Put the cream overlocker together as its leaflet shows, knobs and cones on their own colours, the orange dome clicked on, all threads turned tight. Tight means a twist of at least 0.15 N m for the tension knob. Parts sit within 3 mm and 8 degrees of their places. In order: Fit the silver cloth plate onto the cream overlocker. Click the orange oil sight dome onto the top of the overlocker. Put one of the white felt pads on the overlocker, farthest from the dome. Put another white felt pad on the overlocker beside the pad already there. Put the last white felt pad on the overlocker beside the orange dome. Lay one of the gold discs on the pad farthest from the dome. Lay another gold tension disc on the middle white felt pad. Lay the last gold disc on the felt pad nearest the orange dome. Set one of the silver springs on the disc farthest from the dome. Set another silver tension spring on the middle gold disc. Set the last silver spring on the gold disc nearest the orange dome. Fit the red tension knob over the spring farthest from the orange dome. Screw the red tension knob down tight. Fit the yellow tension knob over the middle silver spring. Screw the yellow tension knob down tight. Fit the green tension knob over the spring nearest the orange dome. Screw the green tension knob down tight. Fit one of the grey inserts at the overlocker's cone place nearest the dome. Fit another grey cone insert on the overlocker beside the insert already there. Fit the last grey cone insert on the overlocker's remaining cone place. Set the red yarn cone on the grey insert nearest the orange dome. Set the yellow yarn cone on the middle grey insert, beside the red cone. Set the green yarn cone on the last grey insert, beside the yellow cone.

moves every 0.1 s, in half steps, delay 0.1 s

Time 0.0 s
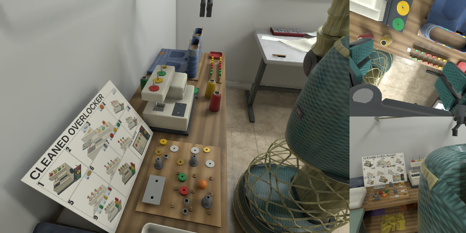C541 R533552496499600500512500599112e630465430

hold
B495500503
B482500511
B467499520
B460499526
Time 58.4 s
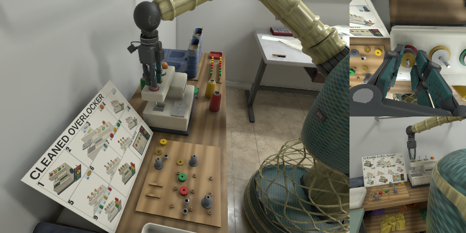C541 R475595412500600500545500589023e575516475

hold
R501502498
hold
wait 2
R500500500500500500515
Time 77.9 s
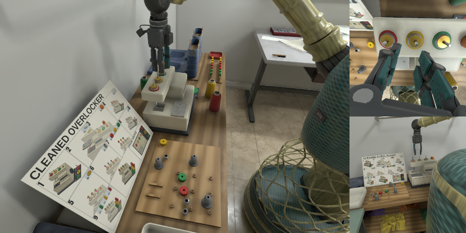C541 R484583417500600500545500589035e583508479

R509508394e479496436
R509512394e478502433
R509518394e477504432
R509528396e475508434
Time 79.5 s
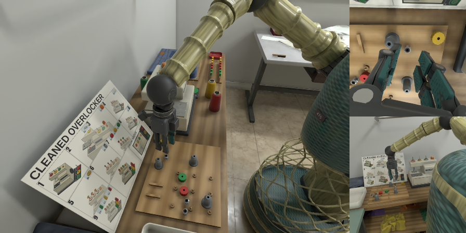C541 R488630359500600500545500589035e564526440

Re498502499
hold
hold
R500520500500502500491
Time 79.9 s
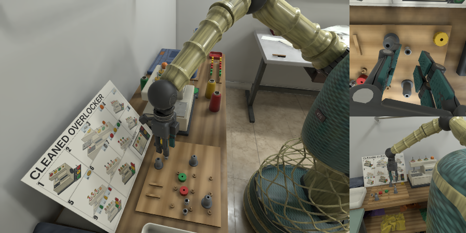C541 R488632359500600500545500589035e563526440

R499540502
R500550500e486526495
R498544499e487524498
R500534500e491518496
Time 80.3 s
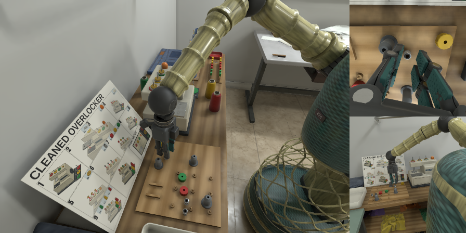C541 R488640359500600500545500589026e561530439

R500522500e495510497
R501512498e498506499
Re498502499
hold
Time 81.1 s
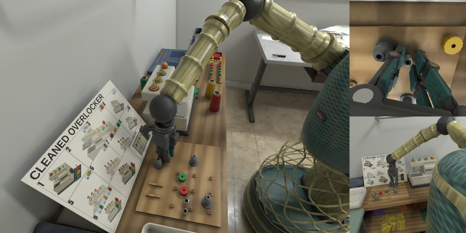C541 R488644359500600500545500589010e560532438

R500498500500500500497
hold
hold
R500496500
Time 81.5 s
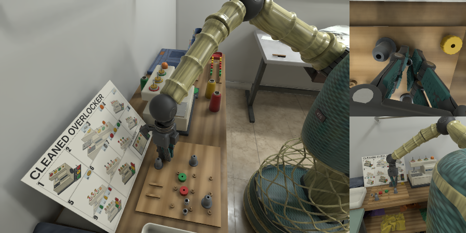C541 R488644359500600500545500589010e560532438

R500484500
R500464500
R500440500e514474508
R499422502e518468513
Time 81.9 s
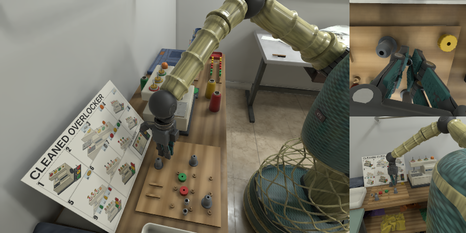C541 R488637359500600500545500589009e562528439

R497408508e521462515
R497398515e525456517
R497396522e526458523
R493398531e525462527
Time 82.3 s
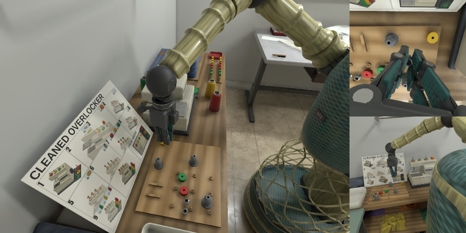C541 R488616362500600500545500589009e567519444

R489406544e524468532
R487412554e522472538
R485422567e521476544
R481434579e519480550
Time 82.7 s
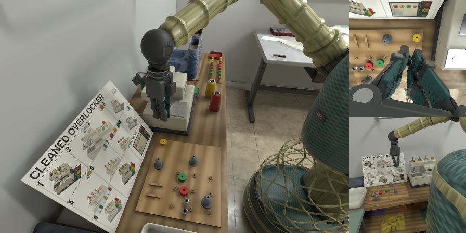C541 R485597374500600499545501589009e573513452

R478450590e517488553
R477460596e515494555
R477466599e515498555
R478468597e514498554
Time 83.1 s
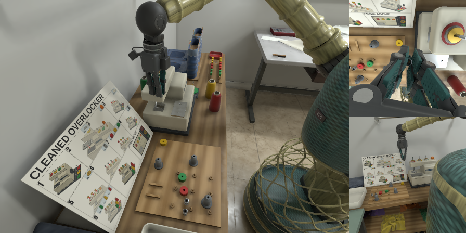C541 R480587394500600499545501589009e576511464

R480472588e511500547
R482476578e510502539
R488484555e506502526
R491494533e504502515
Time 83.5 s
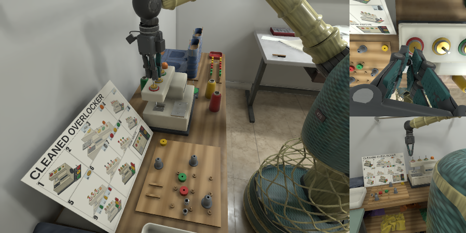C541 R476582411500600499545501589009e578511473

R495504514e501502506
R499510504e499504502
Re499502502
R501502498502500501500
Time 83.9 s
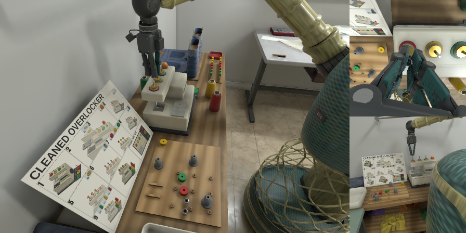C541 R476584413500600500545500589009e578512474

hold
hold
R500502500
R500506500
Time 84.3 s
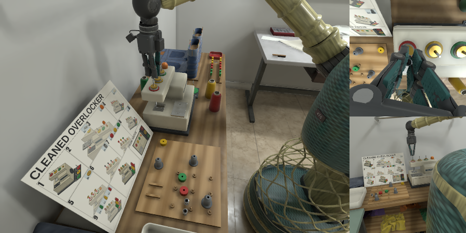C541 R476584413500600500545500589009e578512474

R500510497
R500512497
R501518498
R502522501
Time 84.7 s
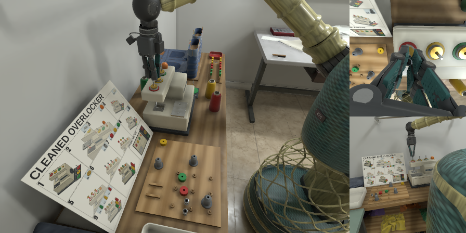C541 R476587412500600500545500589009e578512474

R500526500
R500526500
R501522498
R501514498
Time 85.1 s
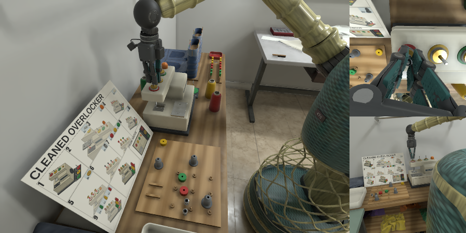C541 R476592412500600500545500589009e577514474

R500508500
hold
hold
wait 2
R501500498500500500516
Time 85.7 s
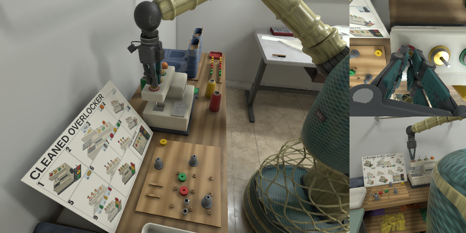C541 R475593412500600500545500589009e576514474

hold
hold
hold
R500488500e499502504
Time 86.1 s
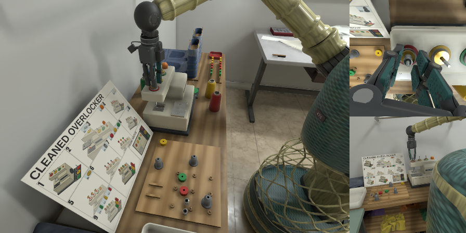C541 R476593412500600500545500589026e576514474

R500470500
R501456496
R504452488500498500500
R507466466500496500500
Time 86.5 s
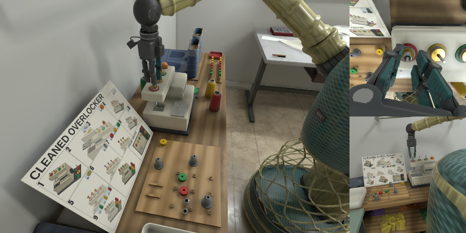C541 R476587412500600500545500589026e578512473

R515488437500490500500e495496469
R522510410500482500500e486502461
R525524395500476500500e482506453
R526530394500470500500e480508449
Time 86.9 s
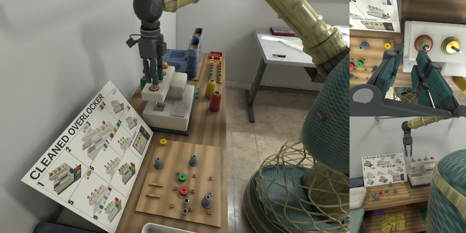C541 R479585397500600500536500593026e576512465

R526534394500468500500e478514448
R526536394500468500500e477516445
R527538392500468500500e479520443
R526538394498468499500
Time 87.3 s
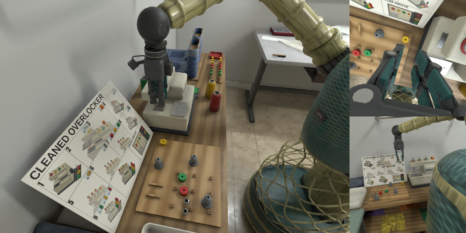C541 R485593374500600501514499599026e571515453

R525540395498468499500
R525540395499468502500e479526439
R526540394499468502500
R526542396498468499500
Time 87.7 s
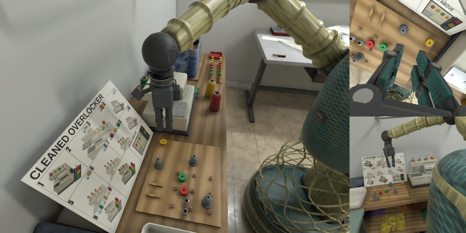C541 R490601352500600501489499599026e567520439

R525544398498468499500e482534431
R525546398499468502500e482540431
R522546398499468502500e486542429
R524550400500468500500e488546426
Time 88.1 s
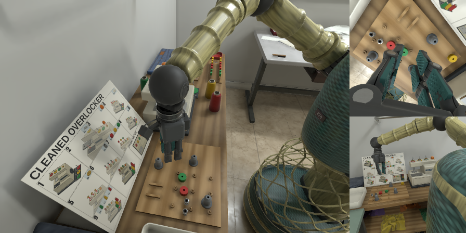C541 R496611329500600500466500594026e563529423

R525554402499470502500e488548426
R522562413499474502500
R519568428497482500500
R511564449497490500500
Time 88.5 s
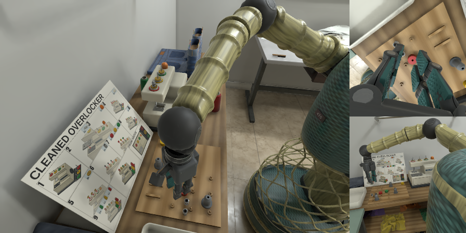C541 R501623310500600501447500585026e562539408

R505552479500496500500
R501532498
R500514503
R500502500
